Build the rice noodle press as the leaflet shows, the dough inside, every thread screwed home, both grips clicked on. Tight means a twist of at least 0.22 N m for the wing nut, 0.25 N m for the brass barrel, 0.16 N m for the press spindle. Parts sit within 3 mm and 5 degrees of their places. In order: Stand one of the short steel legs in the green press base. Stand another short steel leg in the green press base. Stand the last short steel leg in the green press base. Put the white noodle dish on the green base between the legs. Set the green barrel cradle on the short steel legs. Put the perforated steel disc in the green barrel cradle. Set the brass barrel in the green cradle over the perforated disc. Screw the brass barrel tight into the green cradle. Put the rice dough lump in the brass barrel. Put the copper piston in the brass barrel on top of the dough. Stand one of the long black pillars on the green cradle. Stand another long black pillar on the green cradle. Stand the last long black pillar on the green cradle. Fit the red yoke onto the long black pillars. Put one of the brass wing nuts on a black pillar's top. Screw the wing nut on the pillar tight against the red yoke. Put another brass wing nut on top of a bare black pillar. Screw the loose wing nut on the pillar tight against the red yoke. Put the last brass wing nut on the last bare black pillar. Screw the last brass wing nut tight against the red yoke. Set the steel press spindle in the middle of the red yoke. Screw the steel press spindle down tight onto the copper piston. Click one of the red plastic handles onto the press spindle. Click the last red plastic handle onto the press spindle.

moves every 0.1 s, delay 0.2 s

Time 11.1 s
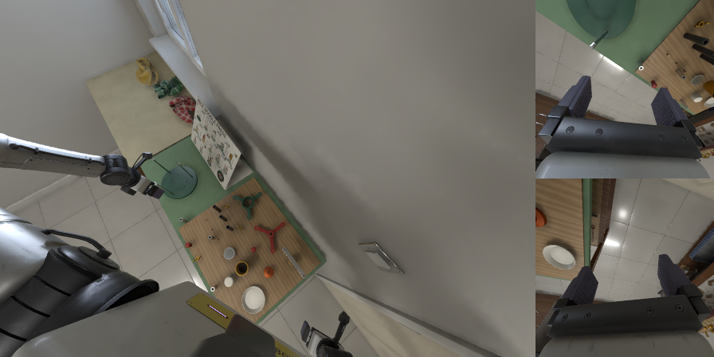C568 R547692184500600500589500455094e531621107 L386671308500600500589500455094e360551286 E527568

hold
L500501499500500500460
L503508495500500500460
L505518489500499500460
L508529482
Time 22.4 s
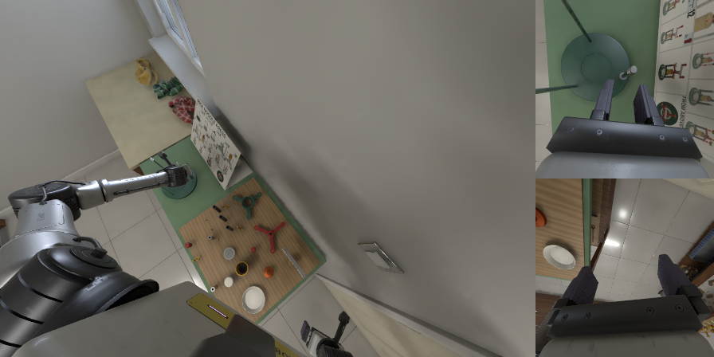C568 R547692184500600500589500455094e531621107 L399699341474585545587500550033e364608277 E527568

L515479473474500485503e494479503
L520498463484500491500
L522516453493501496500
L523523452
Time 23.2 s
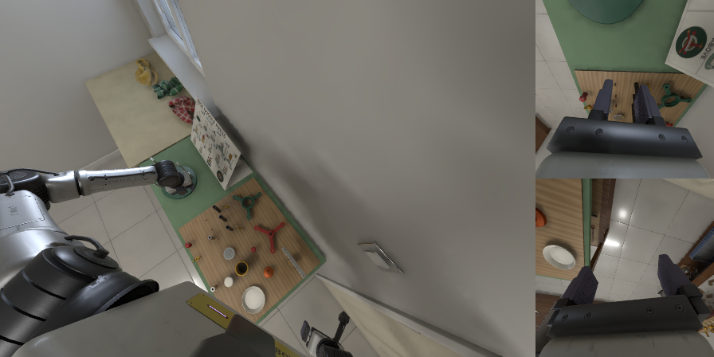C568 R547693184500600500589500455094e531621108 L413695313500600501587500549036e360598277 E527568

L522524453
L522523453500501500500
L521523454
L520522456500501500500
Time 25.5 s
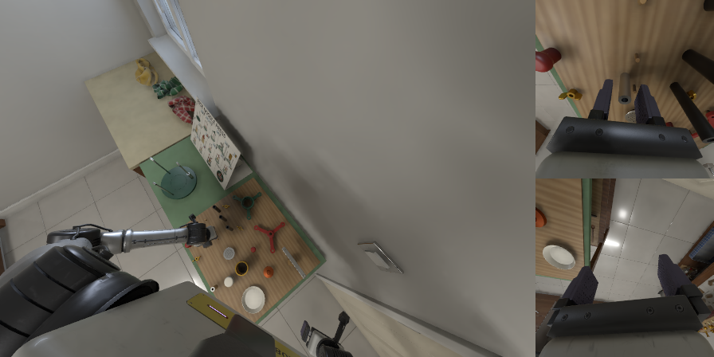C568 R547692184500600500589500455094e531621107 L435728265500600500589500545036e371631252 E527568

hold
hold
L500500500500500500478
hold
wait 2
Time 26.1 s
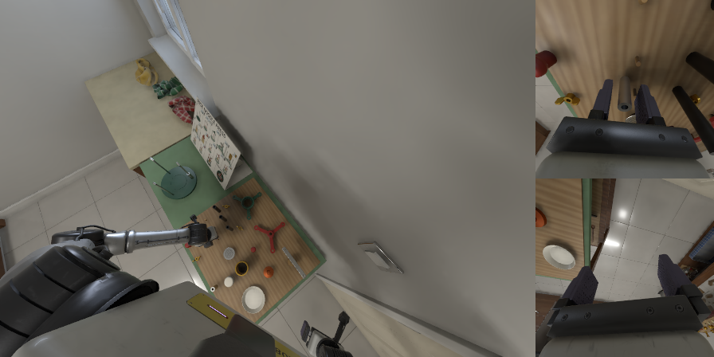C568 R547693184500600500589500455094e531621108 L435730265500600500589500545036e373632251 E527568

hold
hold
hold
hold
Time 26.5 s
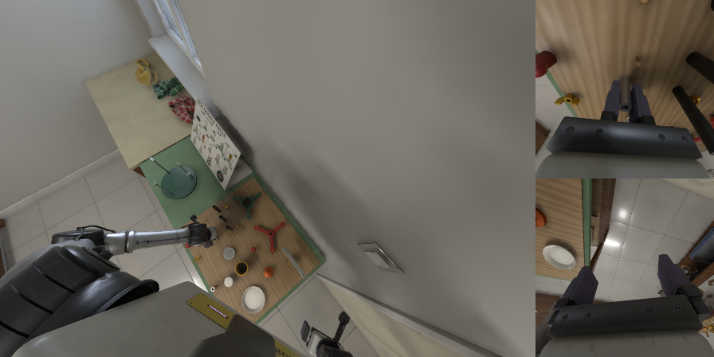C568 R547693184500600500589500455094e531621108 L435730265500600500589500545017e373632251 E527568

L500489500e495494506
L499477502500499500500
L491467511500498500500
L483463520500497500500
L474467530500496500500
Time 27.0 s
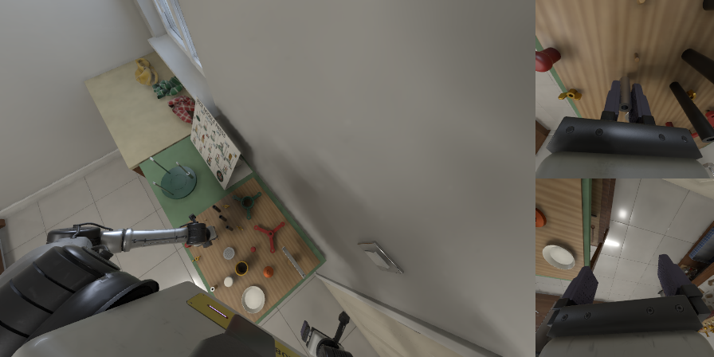C568 R547692184500600500589500455094e531621107 L434725266500600500589500545017e370630253 E527568

L470473536500495500500
L469476539500495500500
L469477539500495500500
L468477539500495500500
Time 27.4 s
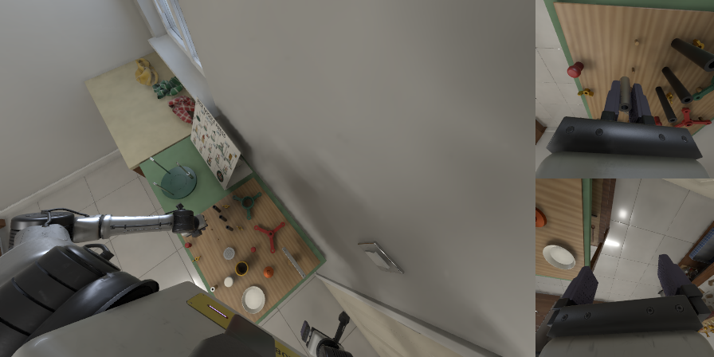C568 R547692184500600500589500455094e531621107 L425711277500600500586500551017e362615261 E527568

L467477539500495500500
L468476539500495500500
L468476539500495500500
L468477539500494501500
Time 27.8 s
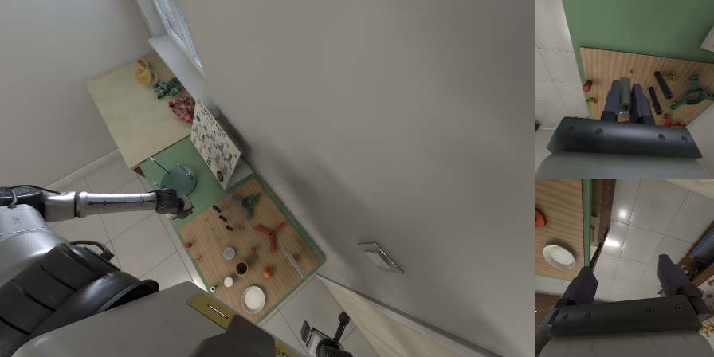C568 R547692184500600500589500455094e531621107 L411701294500600500582500557017e357598271 E527568

L468477539500494501500
L469478539500495500500
L468478540500495500500
L467480540500495500500
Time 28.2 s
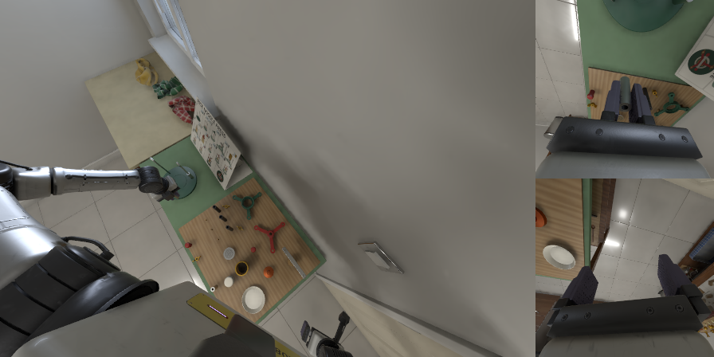C568 R547692184500600500589500455094e531621107 L397691310500600500577500564017e356582279 E527568

L466483541500495500500
L466485541500494500500
L467486541500494500500
L468487539500495500500
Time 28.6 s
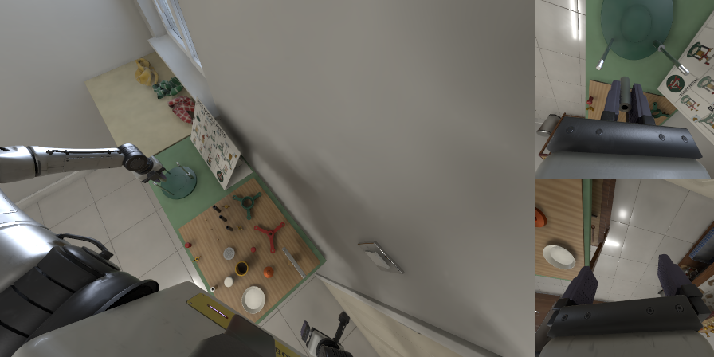C568 R547692184500600500589500455094e531621107 L383683328500600500572500569017e357574283 E527568

L470488536500496501500
L474490531500496501500
L480492525500496500500
L486495517
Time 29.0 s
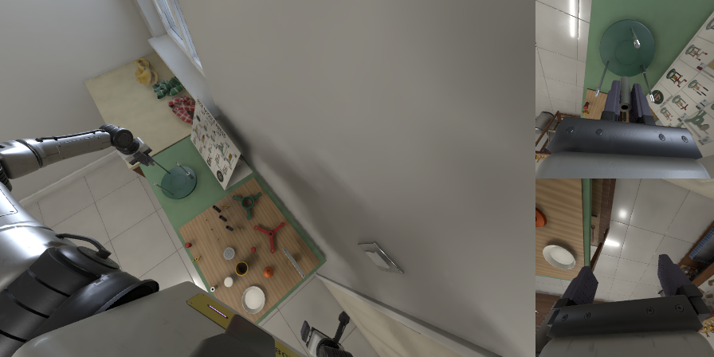C568 R547692184500600500589500455094e531621107 L369677345500600500567500574017e357579282 E527568

L492497510501499501500
L496499504
hold
hold
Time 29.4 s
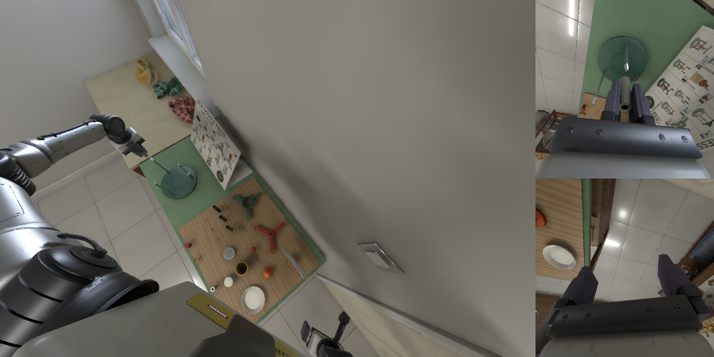C568 R547692184500600500589500455094e531621107 L362674353500600500564500577017e359586283 E527568

hold
hold
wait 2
L500507502
L500514503
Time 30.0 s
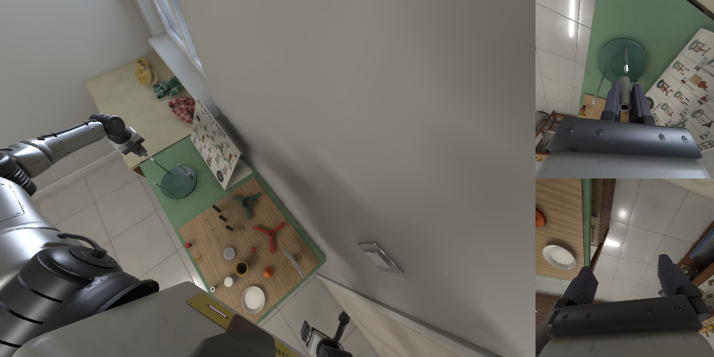C568 R547692184500600500589500455094e531621107 L362674353500600500564500577017e359586283 E527568

L501517502
L500514502
L499511501499500500500
L500508500
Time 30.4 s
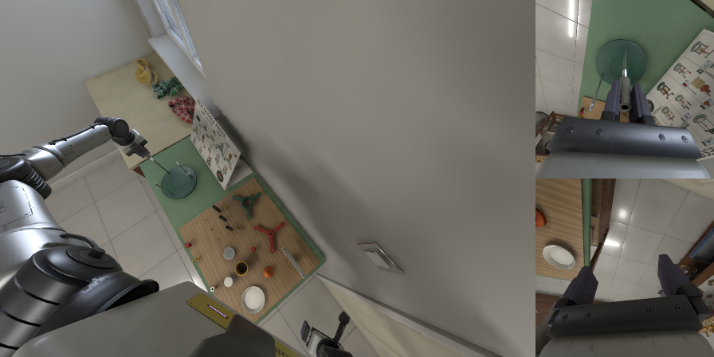C568 R547692184500600500589500455094e531621108 L362680354500600500564500577017e360592283 E527568

L500504500
hold
hold
hold
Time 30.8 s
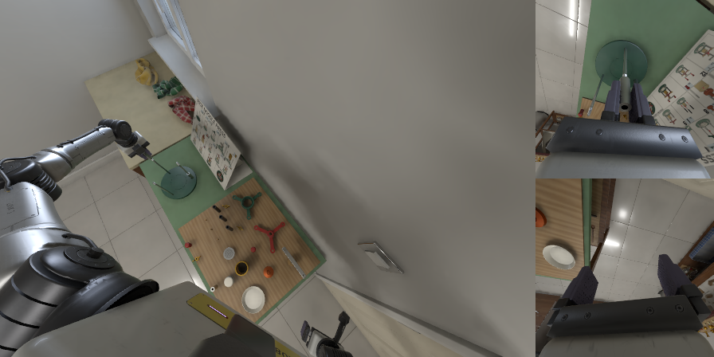C568 R547692184500600500589500455094e531621107 L362683354500600499564501577017e362596283 E527568

hold
L500509500501500500500
L500519500502500502500
L500524500507500508500
L499522501512500514500
L497517501515500518500
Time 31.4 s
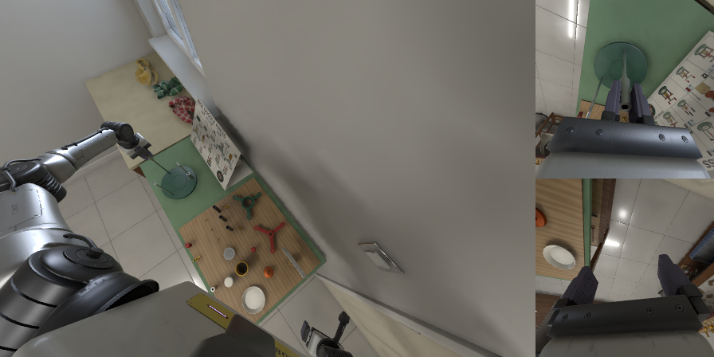C568 R547692184500600500589500455094e531621107 L362687354499600501564500577016e363599283 E527568

L497514502517500520500
L497513502518500521500
L498513502518500521500
L498513502518501521500
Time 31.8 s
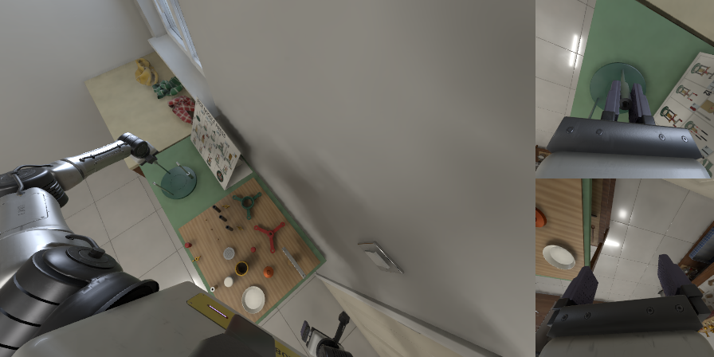C568 R547692184500600500589500455094e531621107 L361695354475595521564500577016e363601281 E527568

L498515502517501520500
L498526502514500516500
L498538502510500511500e531544498
L499543502505500506500e535540503
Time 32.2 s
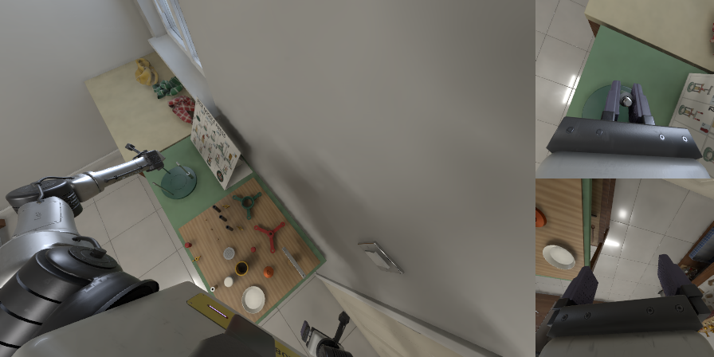C568 R547692184500600500589500455094e531621107 L360701355449575543564500577016e367612277 E527568

L500540501e536533505
L500532501500500501500e532525505
L500524500
L500516500
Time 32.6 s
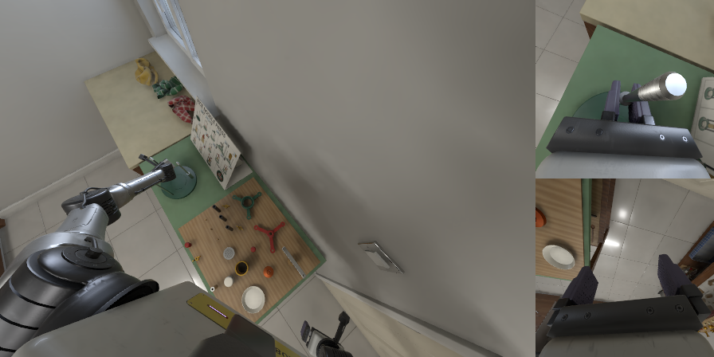C568 R547692183500600500589500455094e531621108 L360718355442565549564499577016e381629277 E527568

L500510500
L500505500
hold
hold
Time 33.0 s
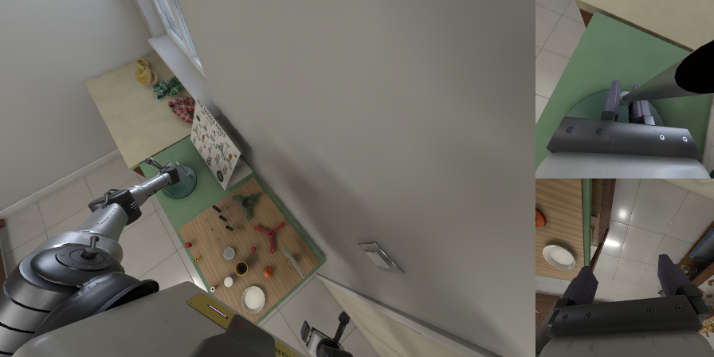C568 R547692184500600500589500455094e531621107 L360726355442565549564500577016e390635279 E527568

L500501500500500500517
hold
hold
hold
hold
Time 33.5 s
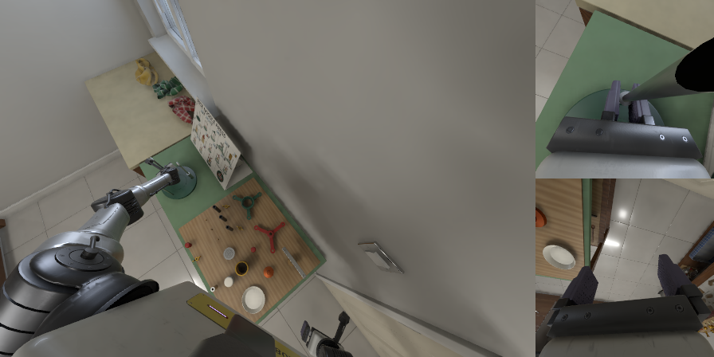C568 R547692184500600500589500455094e531621107 L360727355442565549564500577018e390635279 E527568

hold
hold
hold
L503489498
L506477495
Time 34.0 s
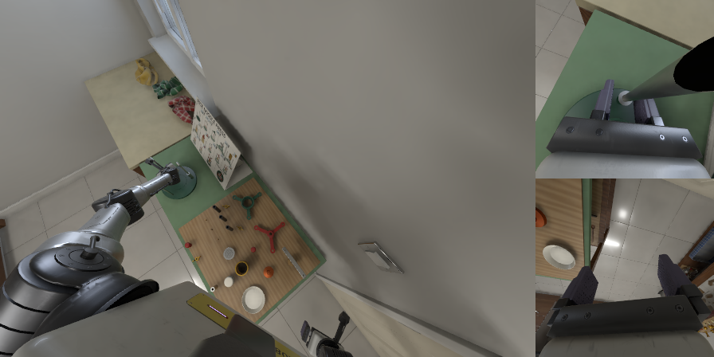C568 R547692184500600500589500455094e531621107 L360727355442565549564500577033e391635279 E527568

L508464492499500499500
L512455490498500497500e455462492
L513451489491500490500e454448500
L512453489483499481500e460440506
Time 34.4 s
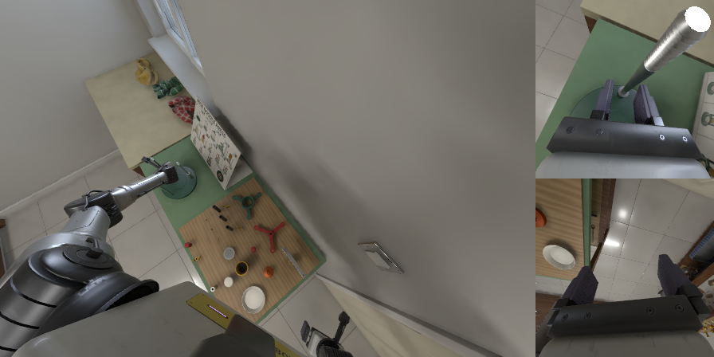C568 R547692183500600500589500455094e531621107 L363716353442566548564500577033e379629275 E527568

L511458490479499476500e469445505
L512464491478500474500e478458500
L514467487477500472500e484470496
L516465483477499471503e488481493
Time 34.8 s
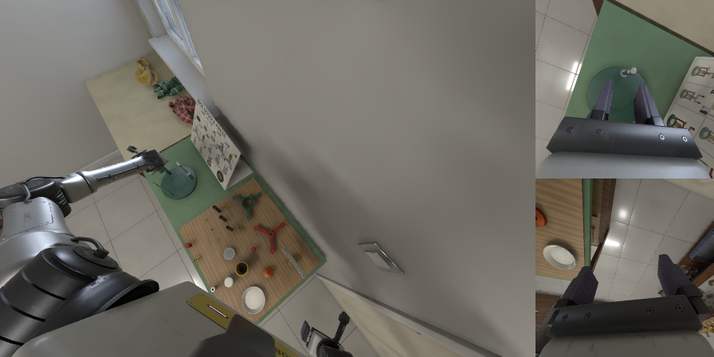C568 R547692184500600500589500455094e531621107 L368697348463588529563501577033e363606276 E527568

L521472474482498476500e488483488
L526486461490497486500e487480487
L527498451495496494500e487479486
L527504449498495498500
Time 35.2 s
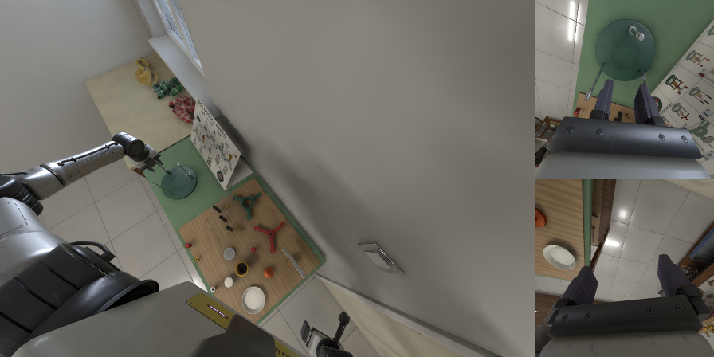C568 R547692184500600500589500455094e531621107 L376684339497600503562500578037e356595273 E527568

L527507450499495500500
L527509451500495500500
L526511451500495499500
L526513451500495499500
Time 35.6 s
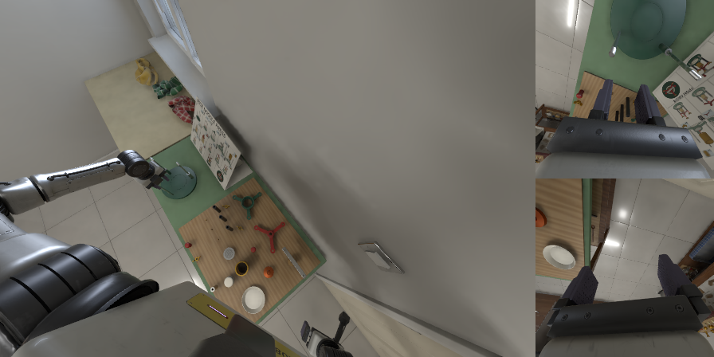C568 R547692184500600500589500455094e531621107 L388686318499600500557500582036e352589266 E527568

L526515452500495500500
L526516452500495500500
L526515452499495500500e504523470
L526515452499495500500e506523468
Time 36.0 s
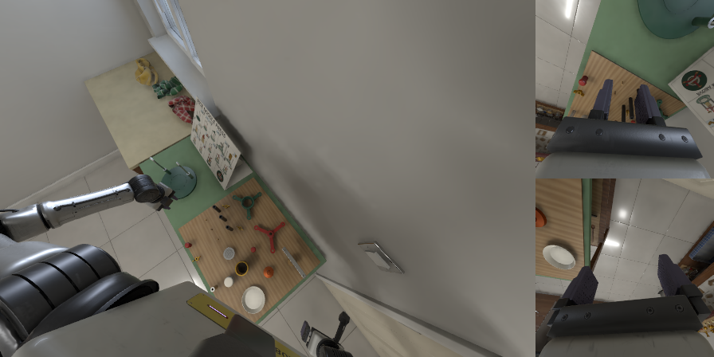C568 R547692184500600500589500455094e531621107 L399691297500600500550500586036e350596253 E527568

L526515453500495500500e508524465
L526516452500495500500
L526515452500495499500
L526515452500495499500
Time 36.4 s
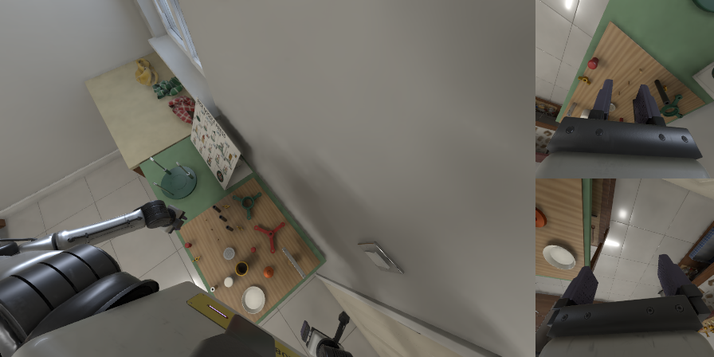C568 R547692184500600500589500455094e531621107 L410698276500600500544500590036e353607239 E527568

L525515452500496500500
L526515452500496500500e520518459
L526515452500495500500e521515460
L525515452500495500500
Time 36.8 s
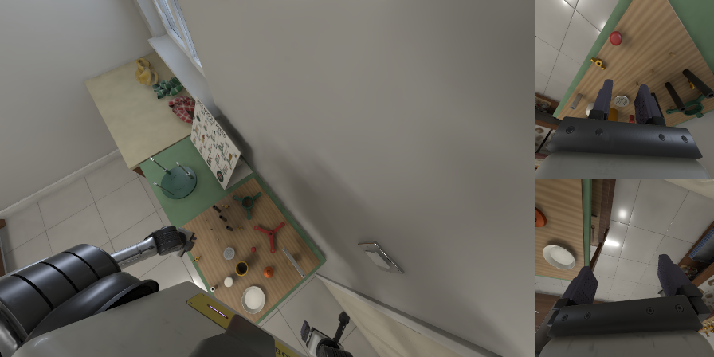C568 R547692184500600500589500455094e531621107 L421705256500600500537500593036e360617220 E527568

L525515452500495500500
L526515452500495500500
L525514454500495500500e526505463
L524513455500496500500
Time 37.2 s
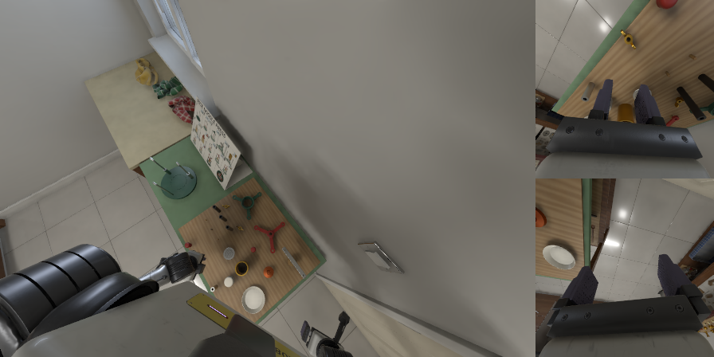C568 R547692184500600500589500455094e531621107 L432711235500600500530500595036e370622202 E527568

L520512461500497500500
L517510468500497500500
L513507477500497500500
L508504484
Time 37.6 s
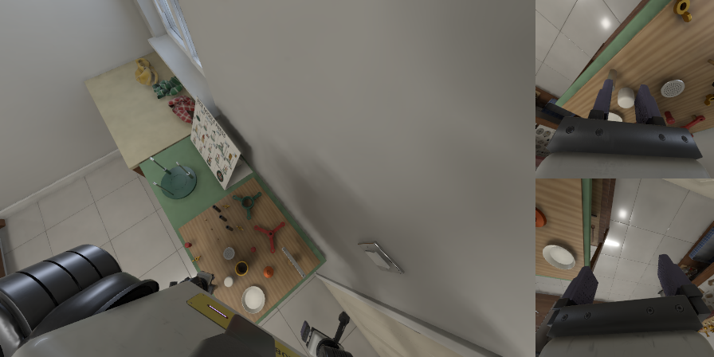C568 R547692183500600500589500455094e531621107 L442717217500600500525500597036e382624187 E527568

L504502491
hold
L501500500
hold
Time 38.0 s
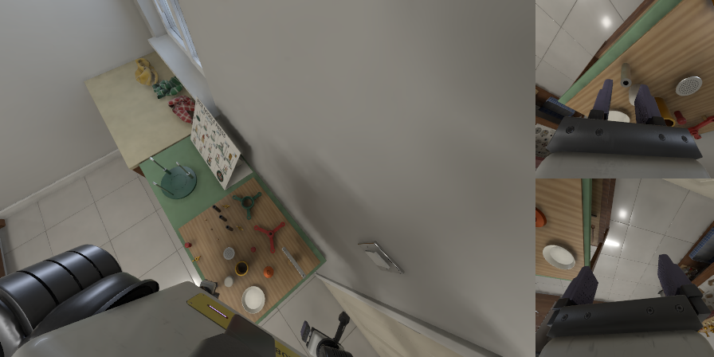C568 R547692184500600500589500455094e531621107 L445718211499600500523500597036e387623181 E527568

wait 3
L498509502499499499500e498505507
L496518502e499508510
L496522502e503510509
L499521500
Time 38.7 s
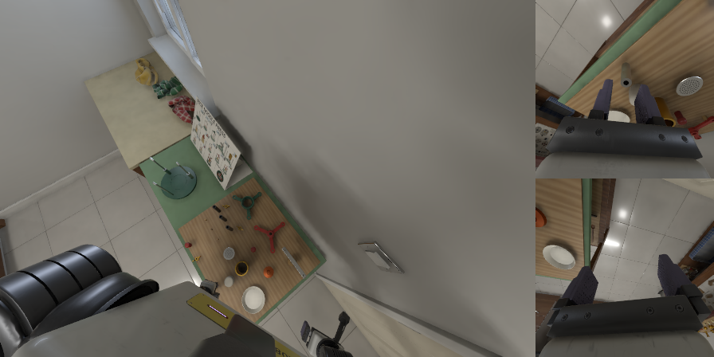C568 R547692183500600500589500455094e531621107 L445720212500600500522500598036e387624182 E527568

L501517500
L500511500
L499506500
hold
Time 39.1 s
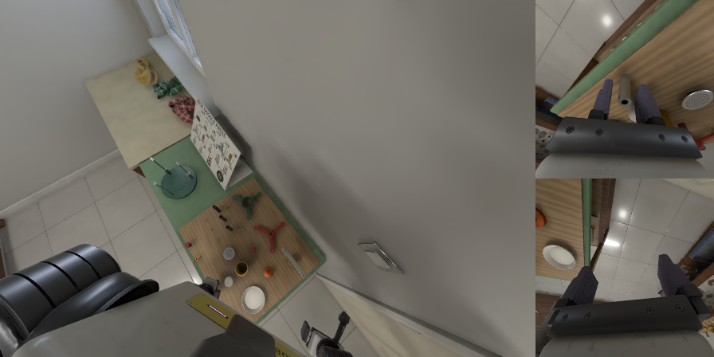C568 R547692184500600500589500455094e531621107 L445729212500600499522500598036e389629185 E527568

hold
L500499500500500500478
hold
L500500500
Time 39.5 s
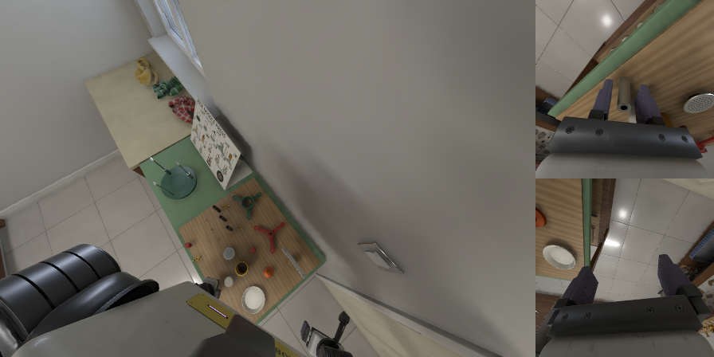C568 R547692184500600500589500455094e531621107 L444730212501600499522500598036e390629185 E527568

hold
hold
hold
hold
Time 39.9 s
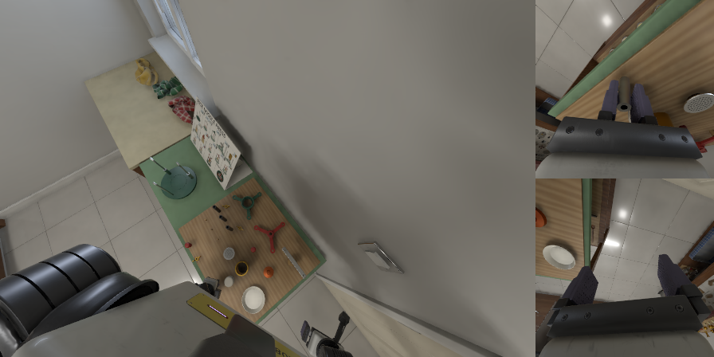C568 R547692184500600500589500455094e531621107 L444730212501600499522500598018e390629185 E527568

hold
L500489501
L498477504500501500500
L489470515500503500500e478487508
L481470529500505500500e469489521
